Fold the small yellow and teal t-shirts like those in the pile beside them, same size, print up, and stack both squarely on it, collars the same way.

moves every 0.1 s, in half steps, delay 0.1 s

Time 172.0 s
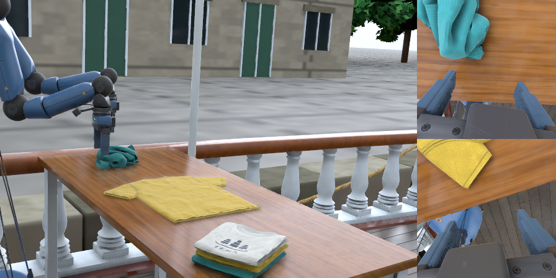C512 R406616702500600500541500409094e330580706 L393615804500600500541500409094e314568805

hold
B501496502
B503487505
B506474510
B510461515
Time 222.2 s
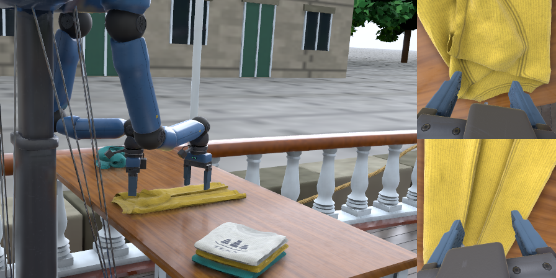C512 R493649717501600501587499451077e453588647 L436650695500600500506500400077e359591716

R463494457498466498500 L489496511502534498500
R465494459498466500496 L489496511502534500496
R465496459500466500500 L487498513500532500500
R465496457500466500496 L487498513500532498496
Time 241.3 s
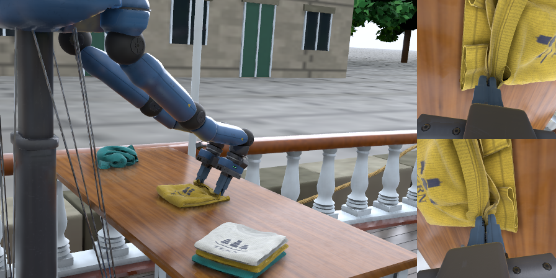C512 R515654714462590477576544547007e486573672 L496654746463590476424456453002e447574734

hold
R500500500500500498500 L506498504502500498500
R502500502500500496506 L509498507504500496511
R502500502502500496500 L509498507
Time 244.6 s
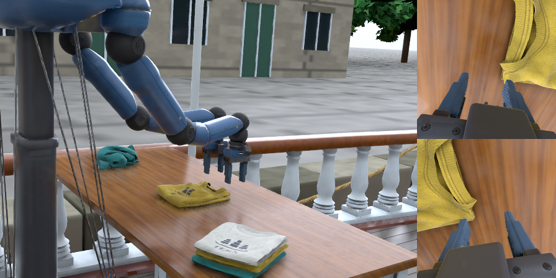C512 R530645723500600499585500553057e477586664 L510645755500600500415500447056e434588729

R473506484 L473506482
R475508484 L473508482
R475508486 L473508482
R475508486 L473508482
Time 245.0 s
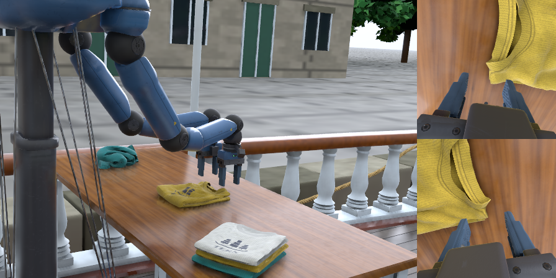C512 R524646720500600500585500553057e472591660 L504646751500600500415500447056e428593726

R475508486 L473508482
R473508486 L473508482
R475508486502500500500 L475508482
R481514488 L481516486
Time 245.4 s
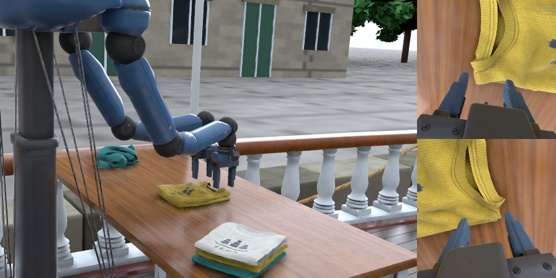C512 R519648717500600499585500553057e468595656 L498648747500600500415500447056e422597723

R487524491 L487524493
R494528496 L492528495
R498528498 L498528498498500500500
R500528500 L500528500
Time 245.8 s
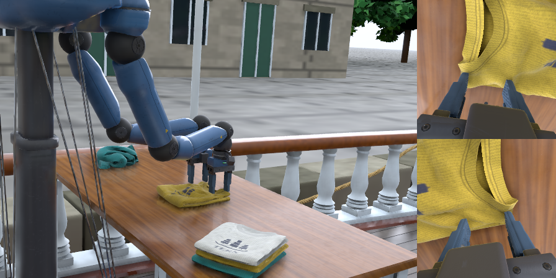C512 R516653715500600500585500553057e465597653 L495653745500600500415500447056e419599722

R500526500 L500524500
R500514500 L500514500
hold
R500500500
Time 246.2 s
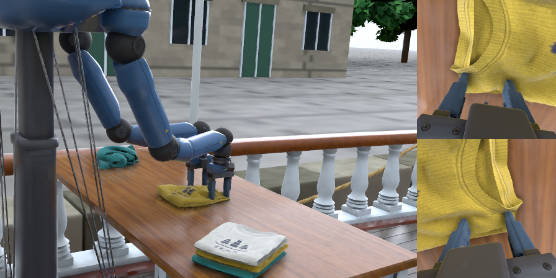C512 R516658715500600500585500552057e465597653 L495658745500600499415500447056e419599722

hold
hold
R500502500 L500504500
R500504500
R500504500 L500504500
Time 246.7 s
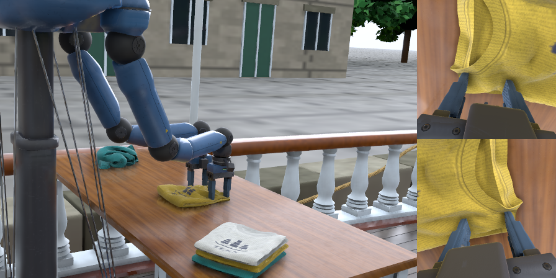C512 R516658715500600500585500552057e465597653 L495658745500600499415500447056e419599722

R500504500 L500504500
L500506500
R500504500
L500504500
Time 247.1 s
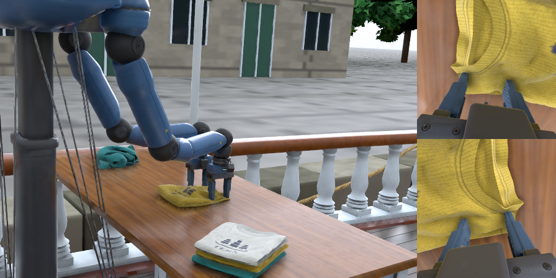C512 R516658715500600501585500553057e465597653 L495658745500600499415500447056e419599722

R500506500 L500506500
hold
L500506500
L500508500
R500506500500500500495 L500508500500500500496
L498508500
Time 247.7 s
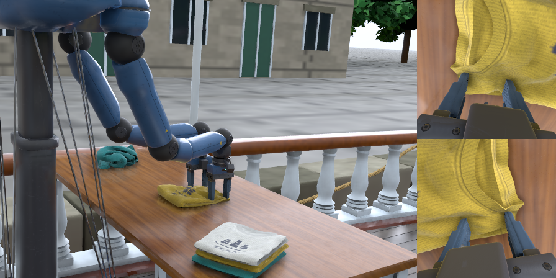C512 R516659715500600501585499553057e465597653 L495659745500600499415500447056e419599722

R498506498498500500490 L496508498500500500490
R496508498 L496508498
R496508498500500502490 L496508498500500500497
R496506498500500502496 L496508498
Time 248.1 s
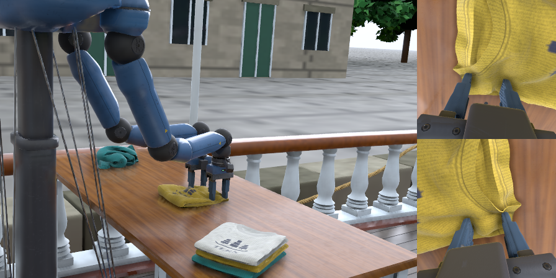C512 R515659715501600500585499553047e465597653 L495659745500600499415500447044e419599722

R494508496500500500492 L496508498500500500495
L494508498
R496508496498500502495 L494508498502500500495
R494508496 L494510498
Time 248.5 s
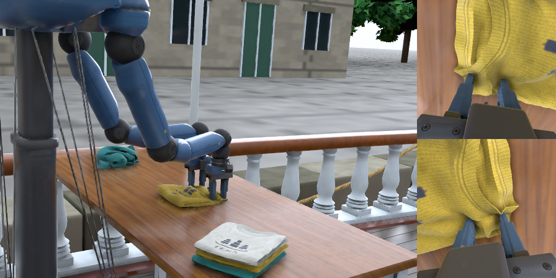C512 R515659714501600501585499552035e464598652 L494659744500600499415500447036e418599722

R494508496500500500495 L496510498500500502495
R494510496 L494510498
R494510496498498502495 L494510498500500500495
R494510496 L494508498
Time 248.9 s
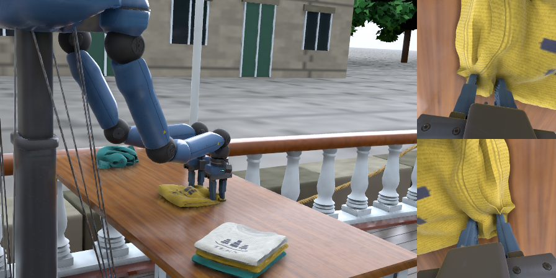C512 R514659714501600501585499552027e464598651 L493659744500600500415500447027e417600721

R494510496498500502494 L496508498500500500495
R494510496 L496510498
R494510496498500502490 L494510498500500502490
R493510493498500502490 L492508497500500502490
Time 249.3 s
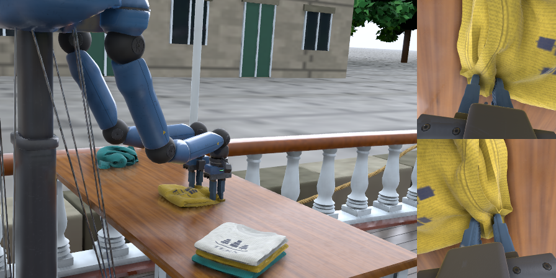C512 R513659714501600501585499553017e463599651 L493659744501600500415500447017e416600721

R493510493498500502492 L492508497500500502492
R494510496498500502492 L494510498500500502493
R494510496498500502493 L496510498500500502495
R496510496498498502493 L496508498500500502495
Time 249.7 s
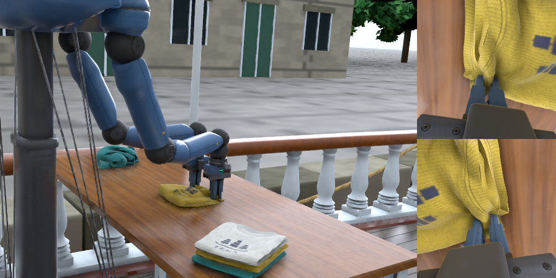C512 R513658713501600501585499552012e463599650 L492659743500600500415500447010e415601721

R496510498498498502494 L496508498500500502495
R496510498498500502494
R496510498498500502494 L496508500500500500495
L496508500500500500495
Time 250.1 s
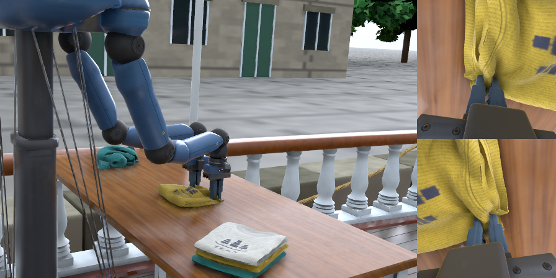C512 R512658713501600501585499553012e463599650 L492659743500600500415500447009e415601720

L496508500500500502495
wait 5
R498506498 L498504500
R498502498 L498498500
R498498498 L498496500500500502500
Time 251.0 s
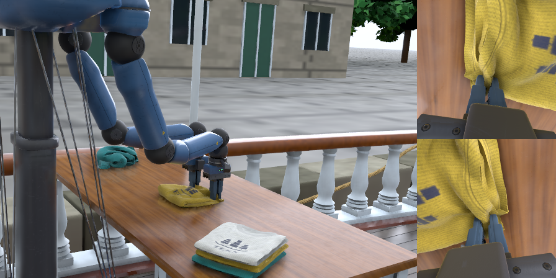C512 R512658713501600501585499553011e463599650 L492658743500600500415500447009e415601720

R496494498 L498492500
R494484496500500500500 L496480498
R493476493500500498500 L494472496502500496500
R491470493502500496500 L492468495504500494500
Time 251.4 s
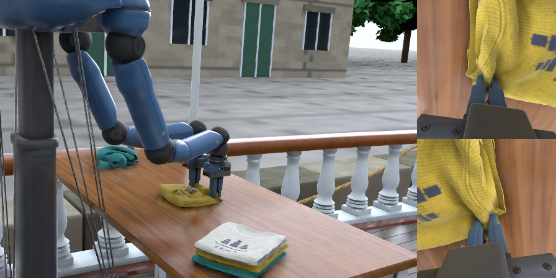C512 R512656713500600500585500553011e462599650 L491656743499600500415499447009e415601720

R492468495502500494500 L492468495504500494500
R492468495502500494500 L492470495502500496500
R492470495502500496500 L492470495502500496500
R494470496502500496500 L494470496502500496500
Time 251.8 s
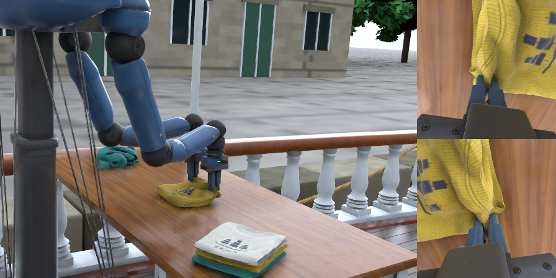C512 R510649712504600502585495553011e460601648 L490649742504600502415504447009e412602719

R494470496502500494500 L492472497502500496500
R496482498 L496482498
hold
R500500500
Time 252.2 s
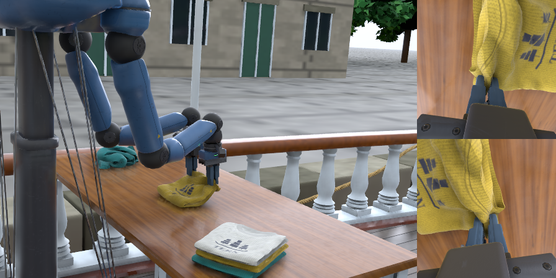C512 R509644711507600504585492553011e458602646 L488643741506600504415507447009e410603718

hold
hold
hold
hold
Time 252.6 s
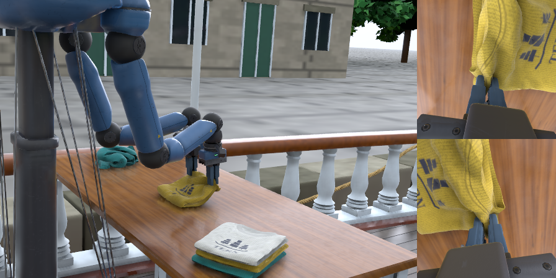C512 R509644711507600504585492553011e458602646 L489644741506600504415507447009e410603718

R489486493502500496500 L487486493504500496500
R477472486504500494500 L475472486505500492500
R471468484505500492500 L471468482505500492500
R471468482505500492500 L471468482505500492500
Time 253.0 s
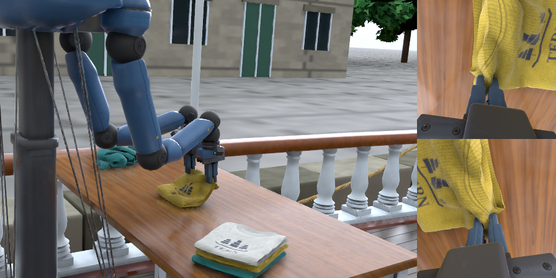C512 R507641710509599506584489552011e456603644 L486641740509599506416511448009e406604717

R473468482504500494500 L473470484505500492500
R475468484504500494500 L475470484505500492500
R475470486505500492500 L475470484504500494500
R475470484505500492500 L473470484504500494500
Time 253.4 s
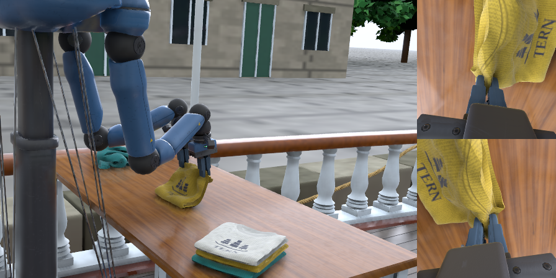C512 R501634706515598509584483552011e451605639 L480633736515598509416518448009e399606714

R473468482504500494500 L471468484505500492500
R473470484504500494500 L475470484505500492500
R485482491 L485482491
hold
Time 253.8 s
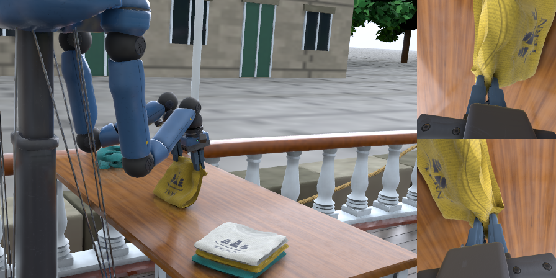C512 R495627702520597513583476551010e447607634 L474627732521597513418524449009e393607712

R502500502
hold
L500500500
hold
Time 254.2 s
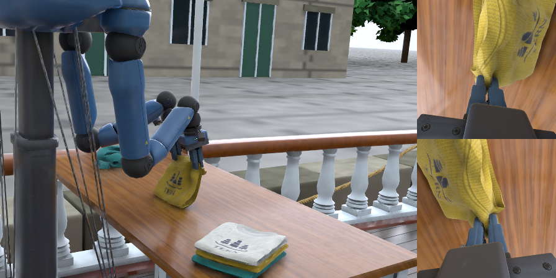C512 R495626702520597513583476551010e447607634 L474626732521597513418524449009e393607712

R498498498 L498498498
L498498498
hold
hold
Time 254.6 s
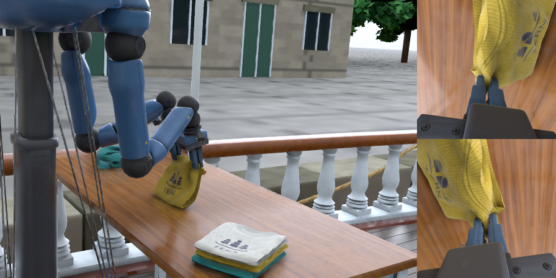C512 R494626702520597513583476551010e447607634 L474626732521597513418524449009e392607712

hold
R498496500 L500496500
R498484498e498486498 L500484500e498486500
R500470498e498470498 L498470500e496470500
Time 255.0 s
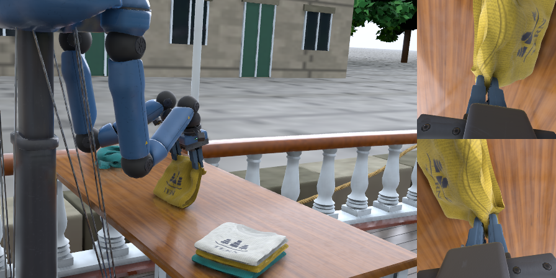C512 R494626702520597513583476551010e447607634 L474626732521597513418524449009e393607712

R500458500e500460500 L498458500e498460500
R500448500e502458504 L500450500e504458500
R500450500e502458502 L500450500e504458500
R500454500e500458500 L500454500e502458500
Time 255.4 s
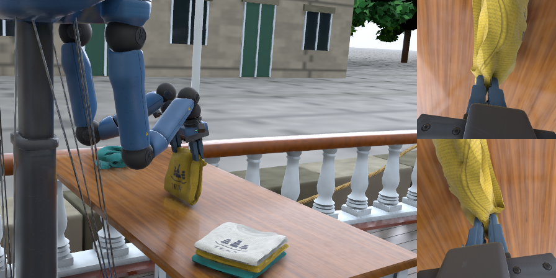C512 R494617702520597513583476551010e447599634 L474617732521597513418524449009e393599712

R500458500e500460500 L500458500e498460500
R500460500e498460498 L500460500e498460500
R500460500e498460498 L500460500e498460500
R500458500e498460500 L500458500e498460500
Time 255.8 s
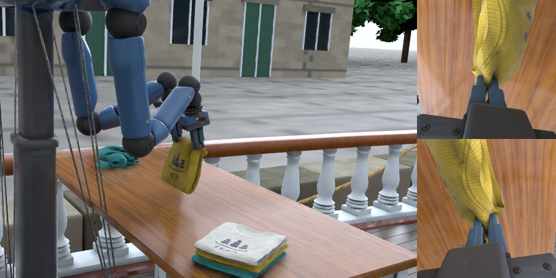C512 R494607702520597513583476551010e447589634 L474607732521597513418524449009e393590712

R500460500e498460498 L500460500e498460500
R500460500e498460498 L500460500e498460500
R500464500e498460498 L500464500e496460500
R500474500e496462494 L500474498e492462497
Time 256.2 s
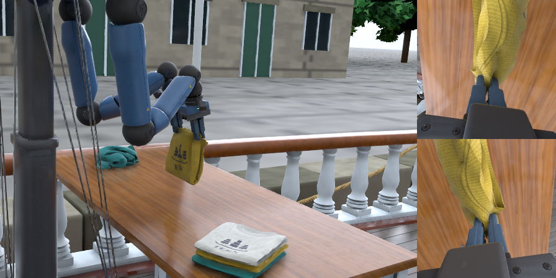C512 R494598702520597513583476551010e447580634 L474598732521597513418524449009e393581712

R498488498 L498488498
L498496500
R500498500
hold
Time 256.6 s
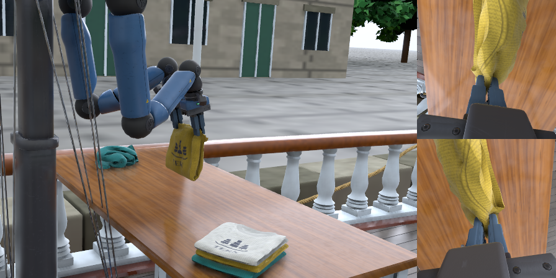C512 R494595702520597513583476551010e446575633 L473595731521597513418524449009e392576712

hold
hold
hold
hold
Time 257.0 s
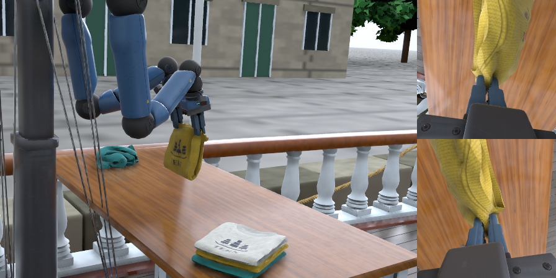C512 R494595702520597513583476551010e447576634 L474595732521597513418524449009e392576712

hold
L500500500
hold
hold
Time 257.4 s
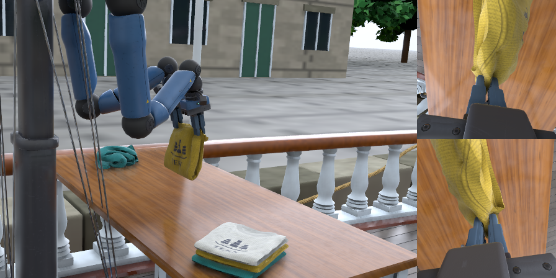C512 R494595702520597513583476551010e447575634 L474595732521597513418524449009e392576712

hold
hold
hold
hold
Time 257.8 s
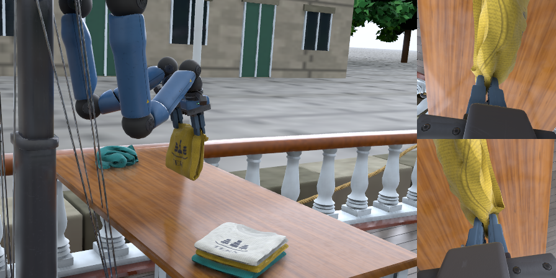C512 R494595702520597513583476551010e447575634 L474595732521597513418524449009e392576712

hold
hold
B500499500
B499496500
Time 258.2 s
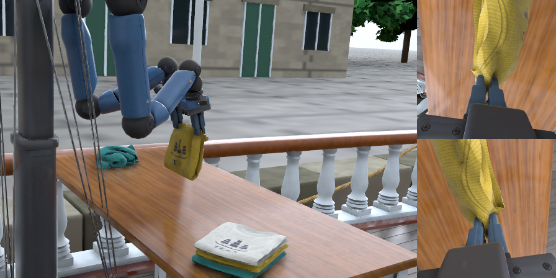C512 R494595702520597513583476551010e447575634 L474595732521597513418524449009e392576712

B497489500
B496481500
B494474500
B493468500
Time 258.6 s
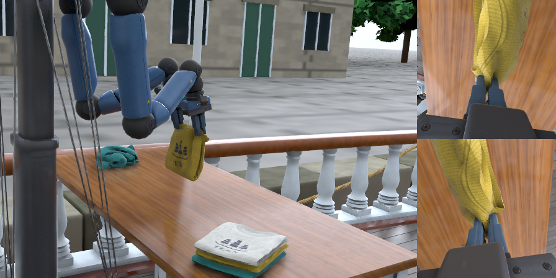C512 R496595699520597513583476551010e448575629 L475595728521597512418524449009e394576708

L503498492502500500500 B491463500
L500498496 B490458500
B489454499
B489452500
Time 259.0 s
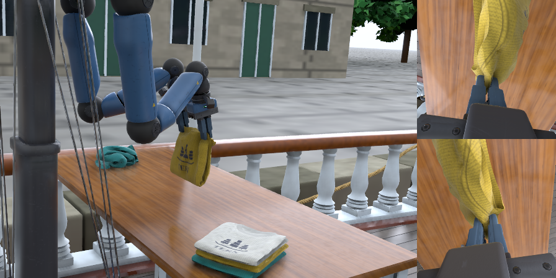C512 R501595682520597513583476551010e453575614 L481595712521597513418525449009e399576692

B489451500
B489450500
B488450499
B488451500
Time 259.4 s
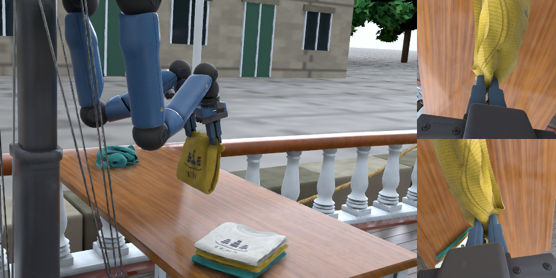C512 R509595661520597513583476551010e461575593 L488595690521597513418525449009e407576671

B489454500
B491457500
B492462500
B493468500
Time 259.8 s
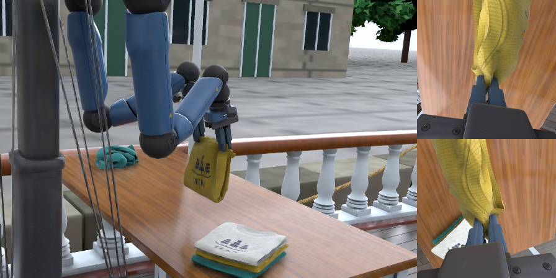C512 R516595640520597513583476551010e468575572 L495595670521597513417525449009e414576651

B494474500
B495480500
B497487500
B498494500
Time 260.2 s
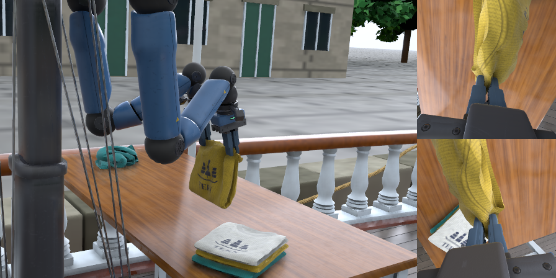C512 R520595628520597513583476551010e472576561 L500595658521597513417525449009e418576639

hold
hold
hold
hold
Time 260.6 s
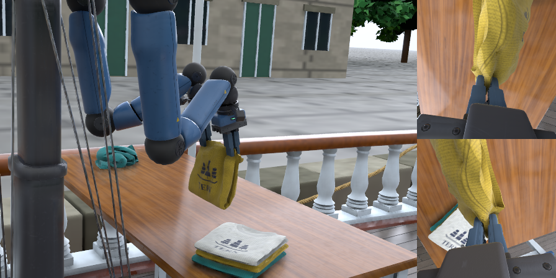C512 R520595627520597513583476551010e472575559 L499595657521597513417525449009e418576638

hold
hold
hold
hold
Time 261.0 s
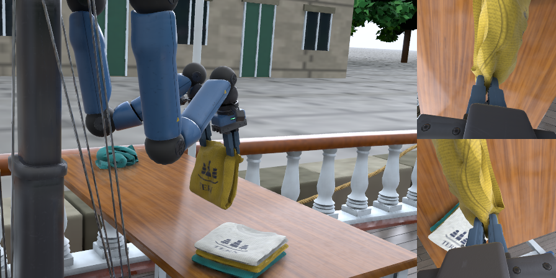C512 R520595627520597513583476551010e472575559 L500595657521597513417525449009e418576638

hold
hold
hold
hold
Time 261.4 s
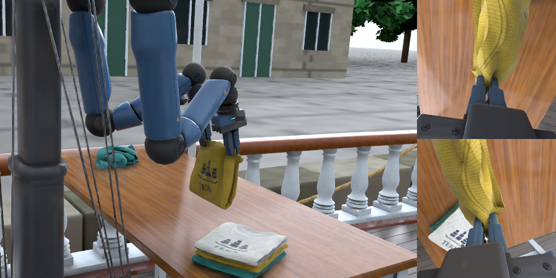C512 R520595627520597513583476551010e472575559 L500595657521597513417525449009e418576638

hold
B498496500
B493489500
B488480500
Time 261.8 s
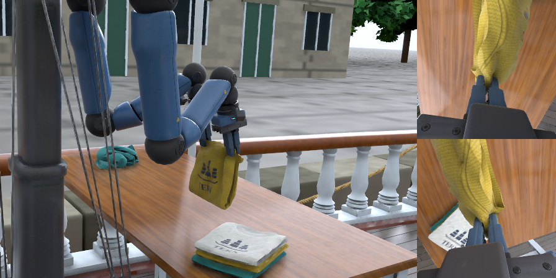C512 R520595627520597513583476551010e472575558 L500595657521597513417524449009e418576637

B483473500
B479467499
B477463499
B476461500
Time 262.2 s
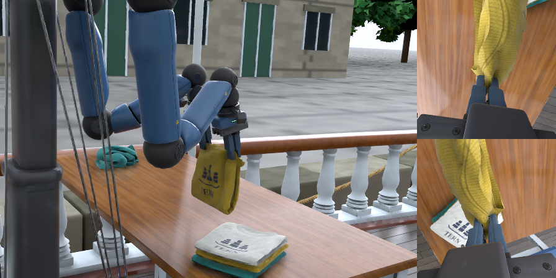C512 R520595614520597513583476551010e472575546 L500595644521597513417524449009e418576624

B477462500
B478465500
B481469500
B484474500
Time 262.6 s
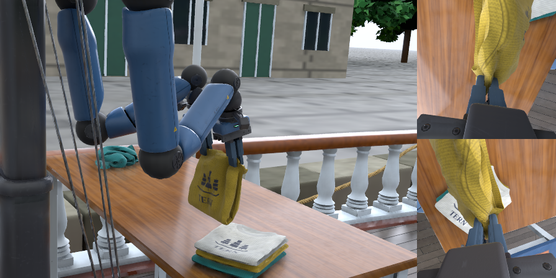C512 R521595593520597513583476551010e473576525 L500595623521597513417525449009e419576604

B488481499
B493489500
hold
hold
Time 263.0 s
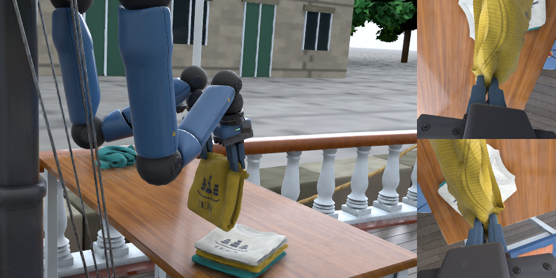C512 R521595582520597513583476551010e473576515 L500594612521597514417525449009e419576594

hold
hold
hold
hold
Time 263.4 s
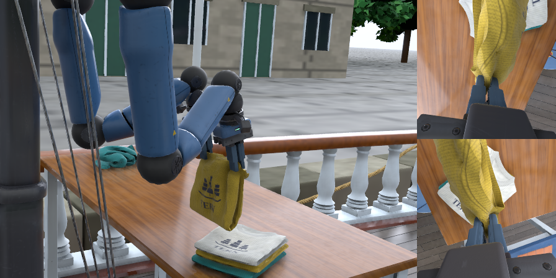C512 R521595584520597513583476551010e473575515 L500595614521597513417524449009e419576594

hold
hold
hold
hold
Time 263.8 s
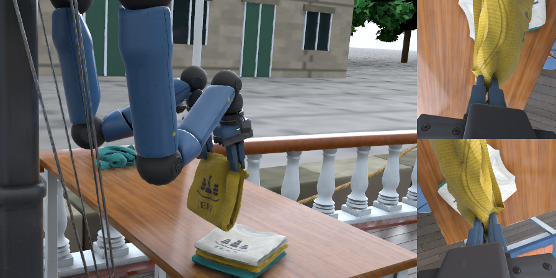C512 R521595582520597513583476551010e473575515 L500595612521597513417525449009e419576594

hold
hold
hold
hold
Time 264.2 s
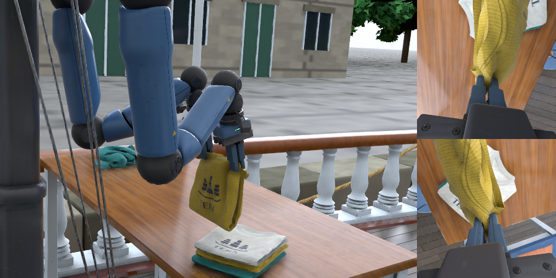C512 R521595583520597513583476551010e473575515 L500595613521597513417524449009e419576594

hold
R505502486500492500500 L500502480500492498500
R512504475500484498500 L499504460498484498500
R515506467502482498500 L498506450498482498500
